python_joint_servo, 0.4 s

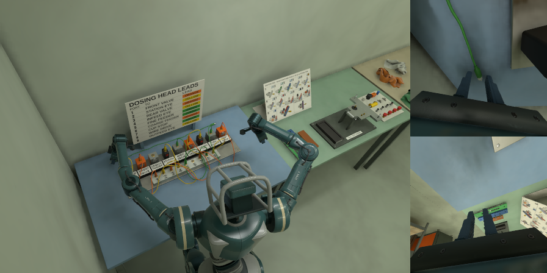R joints 127 41 -115 91 -83 105 -55, 491 -309 209, 6 -42 -91, 99 12 1, 20. L joints 87 41 -87 35 -110 83 -106, 608 538 30, 8 32 -95, -98 19 -1, 31. Torso joints 308. Base. Camera -415 289 1451, 61 -18 -77, -20 -98 7
right.servo_j([2.219, 0.713, -2.009, 1.588, -1.454, 1.834, -0.966])
right.gripper.move(0.020)
left.servo_j([1.522, 0.719, -1.515, 0.608, -1.926, 1.445, -1.848])
left.gripper.move(0.031)
torso.move(0.308)
base.move(0.000, 0.000, 0.000)

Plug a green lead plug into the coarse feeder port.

left.servo_j([1.493, 0.719, -1.517, 0.614, -1.929, 1.416, -1.824])
